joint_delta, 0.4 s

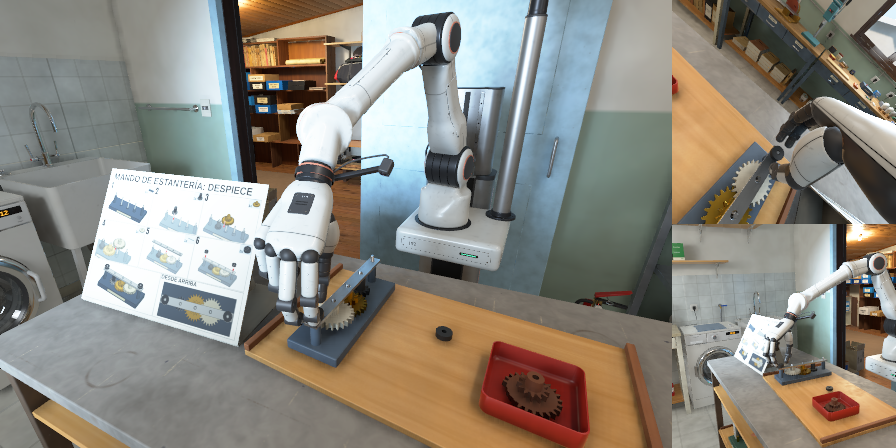R joints 11 20 98 20 35 -53, 717 -57 972, 1 0 -100, 98 21 1, 42, tips 21 35 177, 34 98 178, 8 98 178, -14 57 94, -30 55 85. Torso joints 484. Base. Camera 1104 210 1306, -80 -46 -38, -49 87 -2

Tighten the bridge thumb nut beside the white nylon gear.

R493499509487480539475t500513500i500487500m500487500r500500500l500500500 B500500500
